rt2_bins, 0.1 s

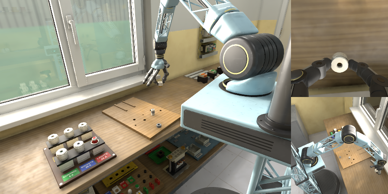R 690 -381 93, 0 0 -100, 33 95 0, 32, tips 0 -29 177, 30 125 157, 0 27 179, -30 124 157. Camera -50 644 544, 60 -69 -41, -77 -64 -5

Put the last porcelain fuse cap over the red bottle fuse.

0 125 142 139 128 127 141 226 128 128 128 128 128 128 128 128 128 128 128 128
